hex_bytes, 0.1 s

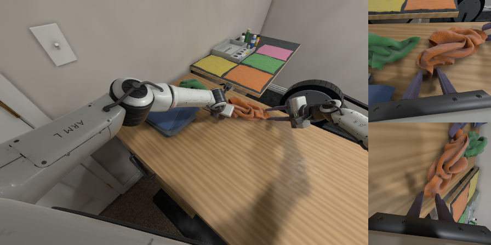R 451 512 508, -25 72 65, -26 -70 67, 37. L 185 524 513, 27 82 50, 88 0 -48, 48. Base. Head 11 49. Camera 1341, 0 75 66, 100 0 0

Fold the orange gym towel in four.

80280080C800800800CBC800800800800800800BDA800800800800800
